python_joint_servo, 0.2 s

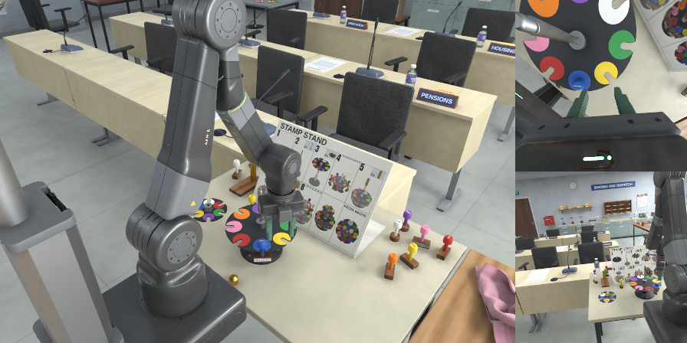R joints -2 30 122 0 29 -55, 360 -54 140, 0 0 -100, 83 -55 0, 48. Torso joints 524. Base. Camera -223 -562 850, 59 59 -55, 70 -71 -2
arm.servo_j([-0.034, 0.516, 2.122, 0.009, 0.503, -0.958])
arm.gripper.move(0.048)
torso.move(0.524)
base.move(0.000, 0.000, 0.000)

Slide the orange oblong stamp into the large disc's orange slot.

arm.servo_j([0.111, 0.588, 1.967, 0.005, 0.587, -1.322])
